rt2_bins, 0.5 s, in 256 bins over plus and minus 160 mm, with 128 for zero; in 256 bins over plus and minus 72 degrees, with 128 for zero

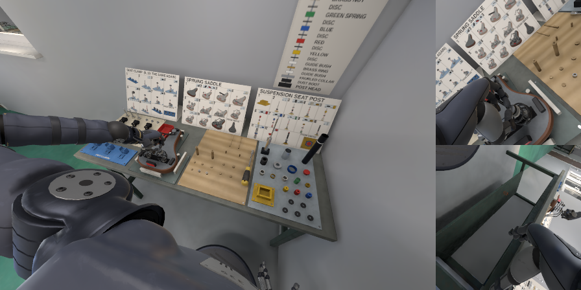R 229 -164 702, 95 -2 -30, -5 98 -22, 96, tips 15 -12 123, 21 106 124, 4 106 125, -13 107 122, -28 104 102. L 342 504 922, -1 0 -100, -99 -12 1, 0, tips 17 -36 106, 20 -56 108, 7 -43 65, -10 -41 58, -21 -40 52. Head 32 49. Camera 117 41 1448, 56 35 -75, 52 -85 0

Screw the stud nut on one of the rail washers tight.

0 128 128 128 128 128 128 0 128 128 128 128 128 128 128 128 128 128 128 128 128 128 128 129 128 128 128 128 108 255 128 128 127 128 128 128 128 126 126 128 126 127 127 127 127 128 128
